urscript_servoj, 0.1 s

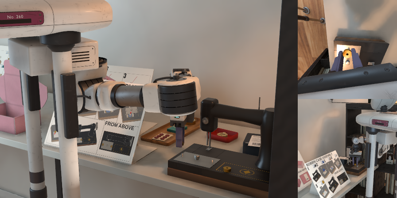R joints 79 98 -89 139 96 -84 -74, 556 -54 960, 0 0 -100, 73 68 0, 24. Torso joints 681. Base. Camera -306 -1258 1505, 50 82 -26, 85 -52 0
servoj([1.3854, 1.7132, -1.5512, 2.4187, 1.6770, -1.4747, -1.2902])
rq_move(200)
set_torso([0.681])
set_base([0.000, 0.000, 0.0000])

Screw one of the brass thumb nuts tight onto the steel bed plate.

servoj([1.3829, 1.7079, -1.5632, 2.4132, 1.6648, -1.4707, -1.2933])
rq_move(255)
